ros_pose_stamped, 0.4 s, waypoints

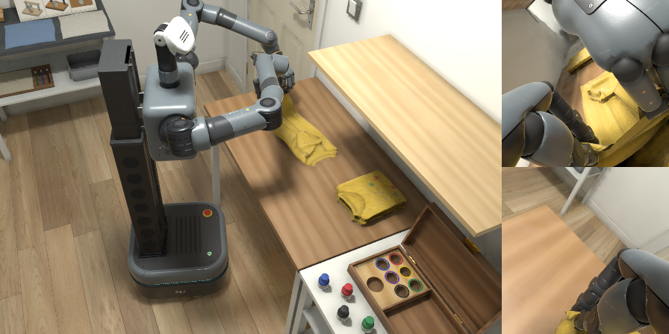R 409 257 103, 7 -14 -99, -46 88 -16, 0, tips 15 40 124, 24 50 125, 6 52 125, -13 47 121. L 510 309 103, 11 -22 -97, -47 85 -24, 0, tips 15 -37 125, 24 -51 125, 6 -51 126, -13 -48 121. Base. Camera 165 -1277 1300, 9 68 -72, 99 -10 3
right_pose: {position: {x: 0.4088, y: 0.2574, z: 0.1034}, orientation: {x: -0.237, y: 0.968, z: -0.078, w: 0.017}}
right_gripper: {position: 0.0000}
right_thumb: {thumb_x: 0.0145, thumb_y: 0.0402, thumb_z: 0.1238}
right_index: {index_x: 0.0237, index_y: 0.0500, index_z: 0.1248}
right_middle: {middle_x: 0.0056, middle_y: 0.0519, middle_z: 0.1248}
right_ring: {ring_x: -0.0126, ring_y: 0.0475, ring_z: 0.1214}
left_pose: {position: {x: 0.5105, y: 0.3087, z: 0.1027}, orientation: {x: -0.247, y: 0.961, z: -0.119, w: 0.027}}
left_gripper: {position: 0.0000}
left_thumb: {thumb_x: 0.0150, thumb_y: -0.0373, thumb_z: 0.1248}
left_index: {index_x: 0.0238, index_y: -0.0506, index_z: 0.1250}
left_middle: {middle_x: 0.0056, middle_y: -0.0510, middle_z: 0.1260}
left_ring: {ring_x: -0.0126, ring_y: -0.0480, ring_z: 0.1213}
base: {forward: 0.0000, left: 0.0000, turn_left: 0.000}

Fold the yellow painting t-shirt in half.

right_pose: {position: {x: 0.4187, y: 0.2379, z: 0.1198}, orientation: {x: -0.233, y: 0.971, z: -0.058, w: 0.012}}
right_thumb: {thumb_x: 0.0230, thumb_y: 0.0794, thumb_z: 0.1027}
right_index: {index_x: 0.0219, index_y: 0.0267, index_z: 0.1132}
right_middle: {middle_x: 0.0056, middle_y: 0.0401, middle_z: 0.1183}
right_ring: {ring_x: -0.0130, ring_y: 0.0473, ring_z: 0.1214}
left_pose: {position: {x: 0.5206, y: 0.2892, z: 0.1192}, orientation: {x: -0.254, y: 0.958, z: -0.129, w: 0.029}}
left_thumb: {thumb_x: 0.0225, thumb_y: -0.0806, thumb_z: 0.1013}
left_index: {index_x: 0.0219, index_y: -0.0266, index_z: 0.1122}
left_middle: {middle_x: 0.0056, middle_y: -0.0364, middle_z: 0.1179}
left_ring: {ring_x: -0.0122, ring_y: -0.0486, ring_z: 0.1213}
base: {forward: 0.0001, left: 0.0000, turn_left: 0.000}
